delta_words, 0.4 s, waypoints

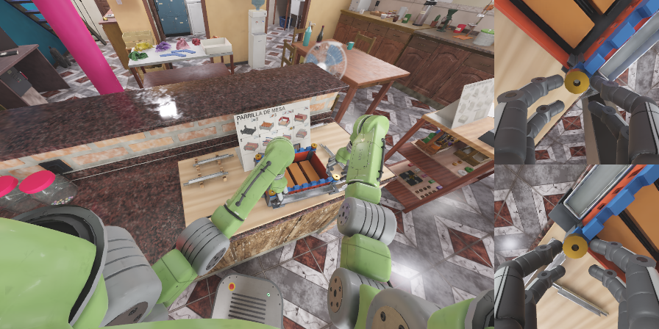R 397 592 425, 0 100 0, -87 0 49, 32, tips 18 -24 147, 18 24 147, -18 23 147, -18 -23 147. L 92 591 319, 0 100 0, 82 0 -57, 31, tips 18 24 146, 18 -24 146, -18 -23 146, -18 23 147. Base. Camera 1664, 0 78 63, 100 0 0

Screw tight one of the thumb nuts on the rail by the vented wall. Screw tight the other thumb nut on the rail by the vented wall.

R right 0 close 12t500505500i500493500m500493500r500507500 L right 0 close 9t500496500i500504500m500507500r500493500 B500500500
